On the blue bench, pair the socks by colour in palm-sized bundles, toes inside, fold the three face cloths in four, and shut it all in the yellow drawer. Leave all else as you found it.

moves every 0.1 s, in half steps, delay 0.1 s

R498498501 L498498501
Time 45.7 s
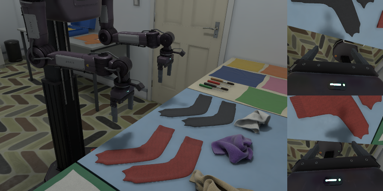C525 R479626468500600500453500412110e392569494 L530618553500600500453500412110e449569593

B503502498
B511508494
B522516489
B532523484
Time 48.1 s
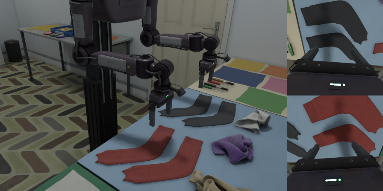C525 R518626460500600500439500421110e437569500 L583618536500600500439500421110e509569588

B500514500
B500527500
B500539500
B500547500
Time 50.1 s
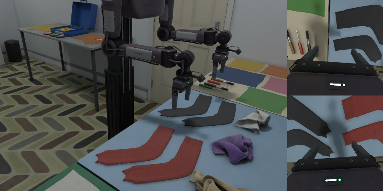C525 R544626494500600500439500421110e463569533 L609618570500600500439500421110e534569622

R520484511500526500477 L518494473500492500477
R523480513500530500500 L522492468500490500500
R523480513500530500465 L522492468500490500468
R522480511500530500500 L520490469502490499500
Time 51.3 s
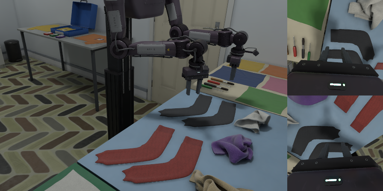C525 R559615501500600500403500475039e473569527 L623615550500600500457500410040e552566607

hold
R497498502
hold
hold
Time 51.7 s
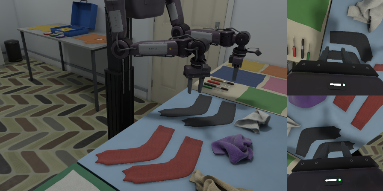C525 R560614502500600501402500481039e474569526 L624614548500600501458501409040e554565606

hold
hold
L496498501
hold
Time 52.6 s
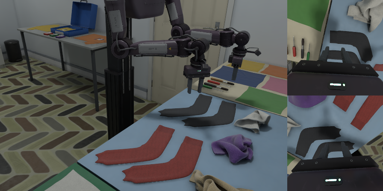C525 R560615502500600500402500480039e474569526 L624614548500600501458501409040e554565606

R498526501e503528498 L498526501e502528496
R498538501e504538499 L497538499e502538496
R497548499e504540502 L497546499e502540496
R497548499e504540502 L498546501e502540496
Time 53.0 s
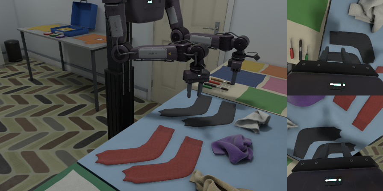C525 R560622502500600500402500480039e474574526 L624622548500600501458501409040e554570606

R498544501e503540501 L498542501e502538496
R498538501e504540499 L498540501e502538496
R498536501e504540499 L497538502e504538495
R498536501e503540498 L498536501e505538497
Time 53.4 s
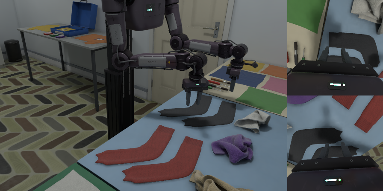C525 R560632502500600500402500480039e474583527 L624632548500600501458500409040e553579606

R498538501e503540498 L497536499e505538497
R497538499e504540499 L497538499e502538496
R497538499e504540499 L498538501e502538496
R498534501e504540499 L498534501e503538498
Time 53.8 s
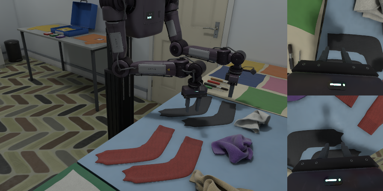C525 R560641502500600500402500480039e474592526 L624641548500600501458501409040e554588606

R498526501e505540497 L498526501e505538497
R498514501e505526497 L498512501e505524497
Le505506497
hold
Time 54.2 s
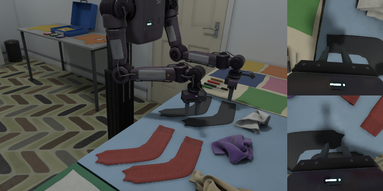C525 R560646502500600500402500480039e474600526 L624645548500600501458500409040e554596606

hold
hold
R500506500 L498506501
R503532501 L497534499
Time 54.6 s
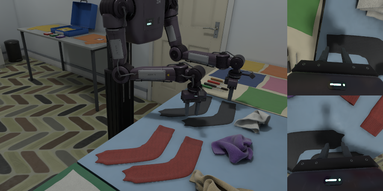C525 R560646502500600500402500480039e474600526 L624646548500600501458501409040e554596606

R507556503 L497558499
R504548502 L497550499
R501526502 L500528500
R498514501 L498512501
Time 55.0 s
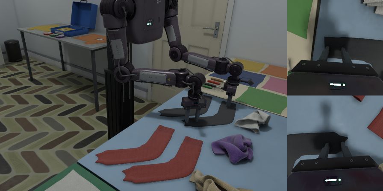C525 R562655502500600501402500480039e476600528 L624656548500600501458500409040e553596605

R496508501 L497506502
R497504499
hold
hold
R501504502500500500490 L494506499500500500490
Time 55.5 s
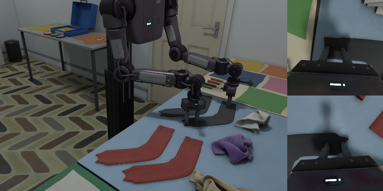C525 R562656502500600500402500480039e476600529 L624656548500600500458500409040e553596604

R504504502500500500490 L495506496500500500490
R504504502498500501490 L495506496500500500490
R506504501 L494506495
R506504501 L494506495
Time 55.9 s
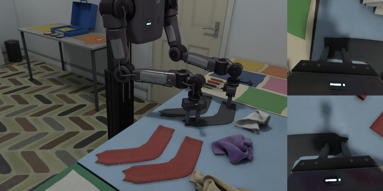C525 R563656502500600500402500480035e476600528 L624656547501600500458500409033e553596604

R504504502500500500490 L493506497501500502490
R504504502500500500490 L493506497501500502490
R502504503501500502490 L493506497500500500490
R504504502500500500490 L494506495500500500490
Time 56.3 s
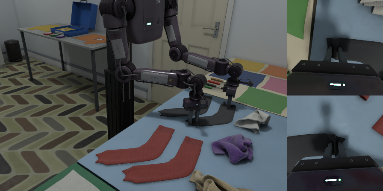C525 R564656503500600500402500480012e478599528 L623656546501600500458501409013e553596604

R503504501500500500495 L495506496501500502495
R504504502500500500495 L492506496499500503495
R504504502 L492506496
L493506497500500500500
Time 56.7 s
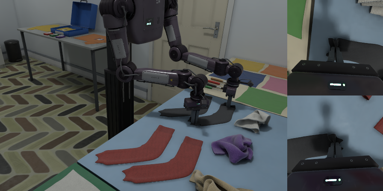C525 R565656503500600500402500480003e479599528 L622656545500600500458500409004e553595603

hold
R498504501500500500490
hold
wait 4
Le506500505
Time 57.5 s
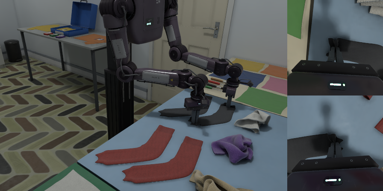C525 R566656503501600500402501481003e479599528 L622656544501600500459500409004e553596603

hold
hold
Le514496503
L497506502
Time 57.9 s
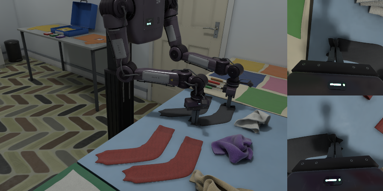C525 R566656503501600500402501481003e479599528 L622656544501600500458500409004e554596604

R497494502 L498496504
R494474502 L496476505
R492458503 L493458505
R490452507 L488450508
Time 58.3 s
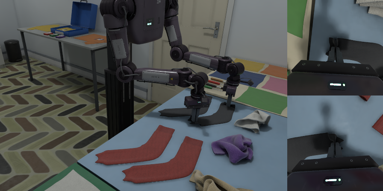C525 R565653503500600500402500480003e478599528 L622653545500600500458500409004e554596605

R487452509 L485454510
R485456510 L485458510
R483460514 L484458511e487500487
R478462518 L478462518
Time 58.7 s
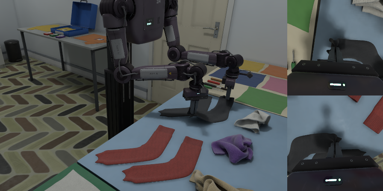C525 R563643505501600500402501480003e476599525 L619643547500600500458500409004e551596604

R470462523 L468464524
R458464531 L458464531
R448466538 L450466537
R443470541 L445468543
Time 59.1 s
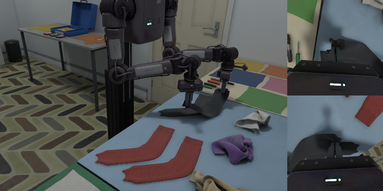C525 R555635511501600500402501481003e470600523 L612635552500600500458500409004e543598604

R453476537 L453476537
R476488519 L476488519
L495498503
R502502499
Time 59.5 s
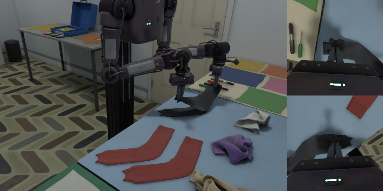C525 R547631517501600500402501480003e461600522 L604631558501600500458500409004e533599607

L500500500
hold
hold
R495498503 L494498502
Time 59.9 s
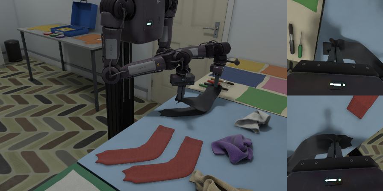C525 R548631517500600500402500480003e461600522 L604631558500600500458500409004e533599607

R497498502
L498498501
hold
R498498501
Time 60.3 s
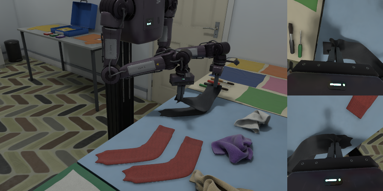C525 R547631517500600500402500480003e461600522 L604631558500600500458500409004e533599607

hold
hold
hold
R519492485 L519492485
R537486470 L538486471
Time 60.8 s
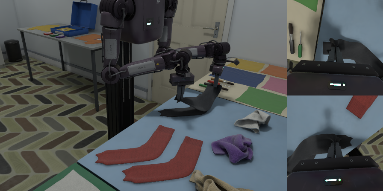C525 R547631517500600500402500480003e461600522 L604631558500600500458500409004e533599607

R537490472 L537490472
R523496484 L522496482
R505506497 L505504494
R492514503 L493514505
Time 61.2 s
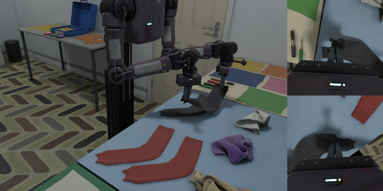C525 R555629511500600500402500480003e469600521 L611629553500600500458500409004e541598602

R487524506 L487524509
R487532509 L486532512
R483534514 L483534514
R476532519 L478532518
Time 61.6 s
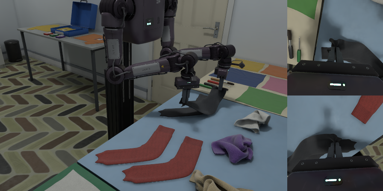C525 R553634512500600500402500480003e466600523 L609634554500600500458500409004e539599606

R471530522 L471530522
R465532527 L467530525
R465532527 L465530527
R468530524 L467530525
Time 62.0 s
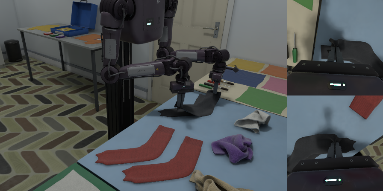C525 R547642517500600500402500480003e459600525 L604642559500600500458500409004e533600612

R471530522 L471530522
R475528520 L474528518
R476528519 L476528519
R476526519 L478528518
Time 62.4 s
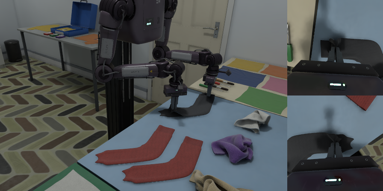C525 R541648522500600500402500480003e452599527 L597648563500600500458500409004e528600619

R477526516 L477526516
R479524515 L479522515
R487514509 L488514511
hold
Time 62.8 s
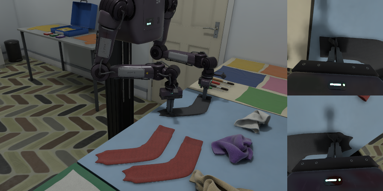C525 R536654525500600500402500480003e447598530 L592654567500600500458500409004e525600624

hold
hold
hold
hold
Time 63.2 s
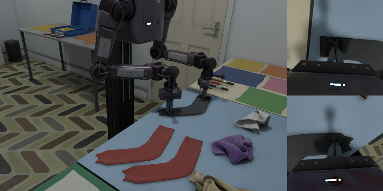C525 R535655526500600500402500480003e446598530 L592655567500600500458500409004e525600625

R501498502 L500500500
hold
R500500500
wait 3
R494498499500500500510 L502500506500500500508
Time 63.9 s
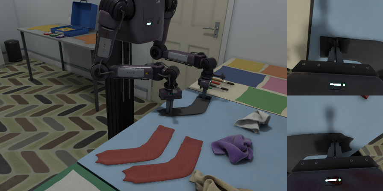C525 R536655526500600500402500480003e447598530 L592655567500600500458500409004e525600625

R490500500500500500521 L504500509500500500520
R487500499 L504502512
R487500499500500500531 L504502512500500500532
R487502499 L502500511
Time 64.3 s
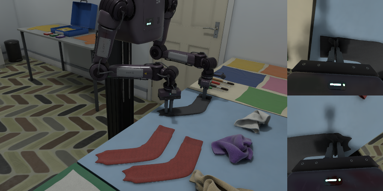C525 R534655525500600500402500480019e445598530 L593655569500600500458500409011e524600625

R487502499500500500514 L502500511500500500523
R487500499 L504502512
R489500498 L504502509
R492500498 L502500506
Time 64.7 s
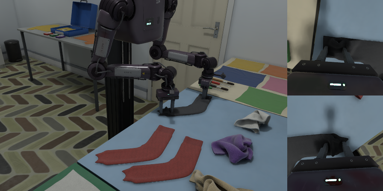C525 R532655525500600500402500480048e443597531 L594656571500600500458500409048e524600625

R496496501 L501496504
R496476501 L502478506
R493458500 L502460506
R493468500 L499468506
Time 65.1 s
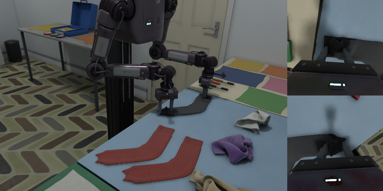C525 R530653525500600500402500480048e441597530 L595654572500600500459500409048e523600624

hold
L498498501
hold
hold
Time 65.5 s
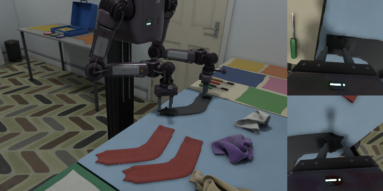C525 R530649525500600500402500481048e441597528 L595650573500600500458500409048e522600622

hold
R507514507501500497504
R513528513500500493500
R510528510
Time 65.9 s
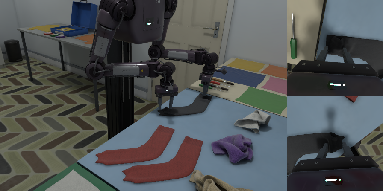C525 R531651525501600500402501480048e441597529 L595650573500600500458500409048e522600622

R503520505
R498516501
R497512499
hold
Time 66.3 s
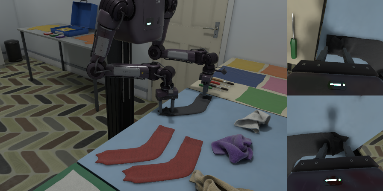C525 R532656527503600500402503481052e441597532 L595650573500600500458500409048e522600622

hold
hold
R500504500500500500493
R503504501500500500485
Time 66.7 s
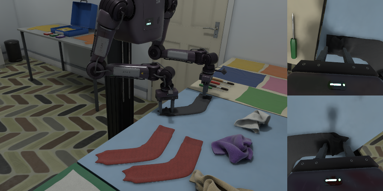C525 R532656527504600500402504480052e441597532 L595650573500600500458500409048e522600622

R504504502
R507504503501500502478
R504504502
R503504501499500503490
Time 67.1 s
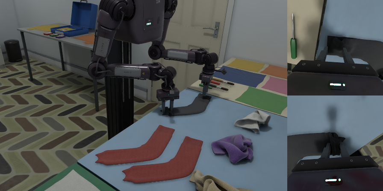C525 R534656527503600501402504481029e443597533 L595650573500600500458500409048e522600622

R504504502498500501490
R503504501498500501492
R503504501
R501504502499500503495
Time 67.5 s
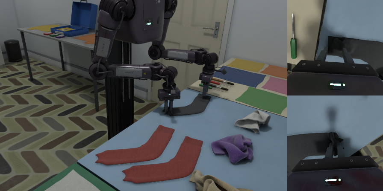C525 R535656527503600500402503480012e444598532 L595650573500600500458500409048e522600622

R504504502
R504504502
R504504502
R504504502
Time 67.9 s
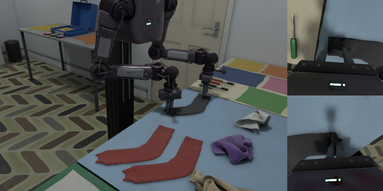C525 R536656527502600500402502480006e446598531 L595650573500600500458500409048e522600622

R503504501
hold
hold
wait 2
R504486502
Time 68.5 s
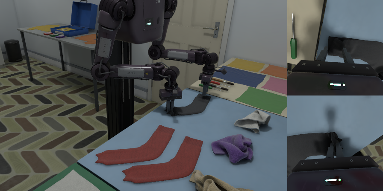C525 R537656527502600500402502480006e447598531 L595650573500600500458500409048e522600622

R509468503499500503500
R514460503
R517462503499500503500
R519470506
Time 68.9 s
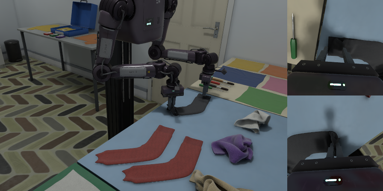C525 R539651528501600500402501480006e450599527 L595650573500600500458500409048e522600622

R523474506
R527476508
R532480507
R532486507
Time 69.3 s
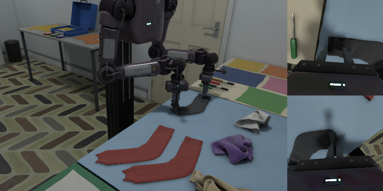C525 R545645529500600500402500480006e456600524 L595650573500600500458500409048e522600622

R532490507
R532496507499500503500
R533500506499500506500
R533506506498500508500
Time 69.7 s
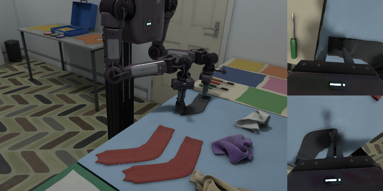C525 R552643531499600499402499480006e465600524 L595650573500600500458500409048e522600622

R532510507498500508500
R532512507498500508500
R529514507498500508500
R525516505
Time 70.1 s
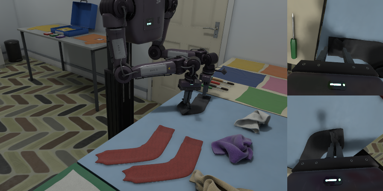C525 R560645532492600498402492480006e476599525 L595650573500600500458500409048e522600622

R522522504
R518528505
R515528504
R508516502
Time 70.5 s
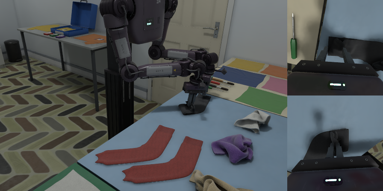C525 R565650533490599498403489480006e482598528 L595650573500600500458500409048e521600622

R503504501
hold
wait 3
R497500499
R496500498
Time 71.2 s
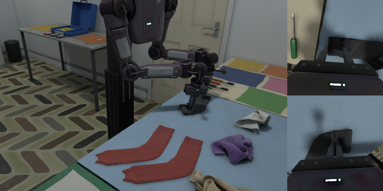C525 R567652534490599498402490480006e483598529 L595650573500600500458500409048e521600622

hold
hold
hold
R498498501500500500506
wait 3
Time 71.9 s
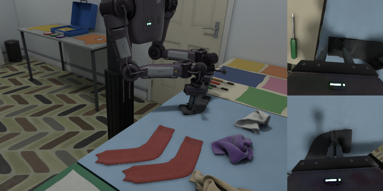C525 R567652533490599498402490480006e483598529 L595650573500600500458500409048e521600622

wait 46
R497500499500500500512
hold
R497498499
hold
hold
